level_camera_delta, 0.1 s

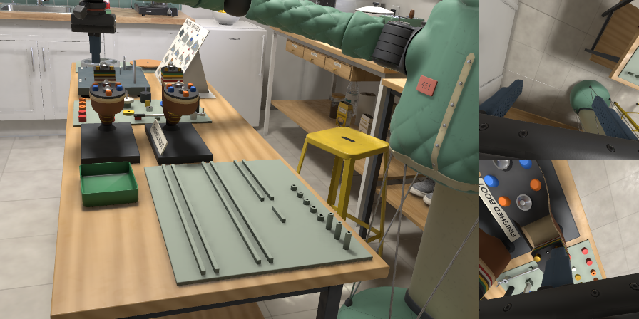R -383 268 1304, 0 100 0, -99 0 -12, 0. L 412 152 461, 0 100 0, -45 0 89, 110. Base. Camera 1306, 3 39 92, 100 -7 0

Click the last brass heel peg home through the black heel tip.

R508463502499500501540 L502499501500500500500 B500500500
